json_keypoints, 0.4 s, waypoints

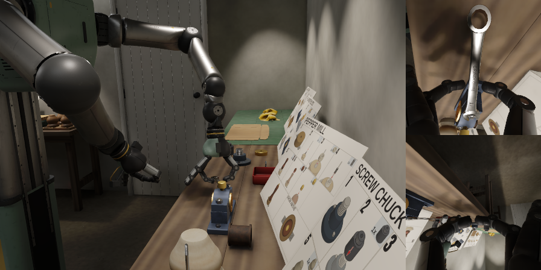R 314 62 84, 34 56 -76, -91 39 -12, 4, tips 0 -12 129, 23 102 129, 0 10 130, -23 101 130. L 512 140 55, 7 -22 -97, 96 29 0, 27, tips 0 23 129, 23 -102 129, 0 -21 130, -23 -102 129. Base. Camera 676 -868 435, -20 96 -21, 98 19 -4
{"right": {"points": [273.5, -4.8, 175.6, 324.8, 57.3, 85.8, 302.7, 66.7, 83.0], "thumb": [0.0, -11.8, 128.6], "index": [23.0, 102.4, 129.5], "middle": [0.0, 10.0, 130.4], "ring": [-23.0, 101.4, 130.3]}, "left": {"points": [504.2, 166.6, 171.6, 534.5, 146.8, 54.9, 489.8, 133.0, 55.0], "thumb": [0.0, 23.4, 128.6], "index": [23.0, -102.5, 129.2], "middle": [0.0, -21.1, 130.5], "ring": [-23.0, -102.4, 129.2]}, "base": [0.0, 0.0, 0.000]}

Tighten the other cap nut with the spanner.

{"right": {"points": [273.6, -4.7, 175.4, 325.1, 57.3, 85.7, 302.5, 67.0, 82.8], "thumb": [0.0, -11.8, 128.5], "index": [23.0, 102.6, 129.3], "middle": [0.0, 10.5, 130.9], "ring": [-23.0, 103.6, 128.0]}, "left": {"points": [504.2, 166.6, 171.8, 528.6, 145.0, 55.0, 495.7, 134.9, 55.1], "thumb": [0.0, 17.4, 128.6], "index": [23.0, -102.2, 129.6], "middle": [0.0, -13.9, 130.5], "ring": [-23.0, -102.8, 129.0]}, "base": [0.1, 0.2, 0.000]}
